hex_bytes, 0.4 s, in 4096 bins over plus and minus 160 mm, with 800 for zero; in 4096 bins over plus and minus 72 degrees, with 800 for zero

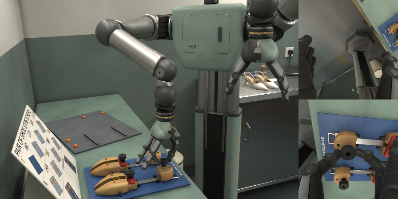R 30 492 916, -5 100 -3, -88 -6 -46, 24, tips 0 -22 144, 23 88 141, 0 20 146, -23 89 140. L 289 222 780, 0 100 0, -89 0 45, 126, tips 0 76 145, 23 -74 147, 0 -74 147, -23 -74 147. Base. Camera 1429, -1 29 96, 100 4 0

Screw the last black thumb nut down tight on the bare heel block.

7FE7FC843800800800EE2800800800800800800800800800800800800800800800800800800000800800800800800800800800800800800800800800800
